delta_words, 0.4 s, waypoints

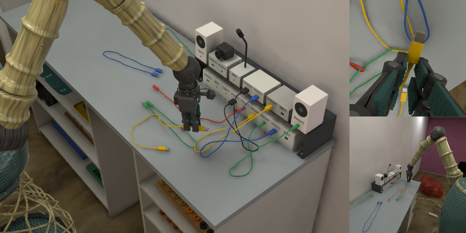R 5 1223 1259, 5 100 -3, -28 -2 -96, 13. Base. Camera 2202, -3 68 73, 100 4 0

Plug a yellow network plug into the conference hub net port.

R right 112 up 27 near 10 tipnear 1 ccw 24 tipright 1 close 13 B500500500
